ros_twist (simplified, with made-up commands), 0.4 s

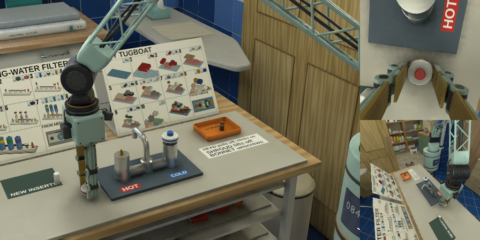R 771 -426 45, 0 0 -100, 2 100 0, 48. Camera 1171 810 886, -44 -78 -44, -87 49 1

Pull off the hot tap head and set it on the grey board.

twist: {linear: {x: 0.000, y: 0.000, z: -0.010}, angular: {x: 0.00, y: 0.00, z: 0.00}}
gripper: {position: 0.038}
